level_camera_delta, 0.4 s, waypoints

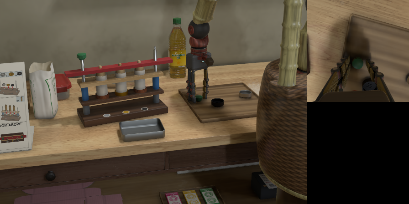R 165 712 1758, 0 100 -1, 88 0 48, 48. Camera 742, -1 39 92, 100 3 0

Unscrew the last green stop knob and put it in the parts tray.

R451413525500519500503
